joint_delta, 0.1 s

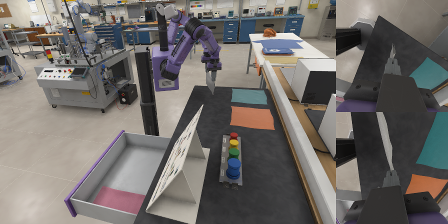R joints 153 15 40 119 -18 -64 -17, 392 -79 972, 0 0 -100, 100 0 0, 2. L joints 162 12 28 123 -10 -58 147, 392 124 971, 0 0 -100, 100 0 0, 2. Torso joints 697. Base. Camera 22 -1431 1502, 1 87 -50, 100 -5 -7

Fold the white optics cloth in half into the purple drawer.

R500501499501499500499498 L500499501499501500501498 B500500486
